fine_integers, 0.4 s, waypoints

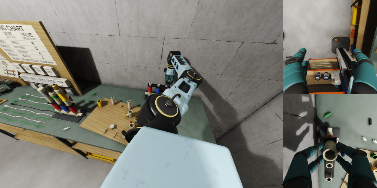R 29 -782 191, 0 0 -100, -13 99 0, 29, tips 18 -22 131, 19 23 131, -19 21 131, -19 -22 131. L 291 258 396, 0 0 -100, 0 -100 0, 112, tips 19 66 131, 19 -66 131, -19 -66 131, -19 66 131. Base. Head -74 43. Camera 73 -82 663, 20 -71 -68, -96 -27 0
2868,-78198,19054,2042,-31321,-62,2870,1845,-2235,13108,1857,2255,13086,-1857,2101,13099,-1857,-2159,13059,29080,25818,39633,-31402,-21,30,11170,1857,6611,13104,1857,-6607,13105,-1857,-6607,13105,-1857,6614,13101,0,0,0,-12999,7466

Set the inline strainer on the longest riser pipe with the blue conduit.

2881,-78187,20446,2040,-31316,-62,3472,1856,-2562,13105,1857,2608,13084,-1857,2588,13099,-1857,-2596,13057,29083,25843,39624,-31419,-23,25,11170,1857,6611,13104,1857,-6607,13105,-1857,-6607,13105,-1857,6614,13101,-6,2,-1,-12969,7470
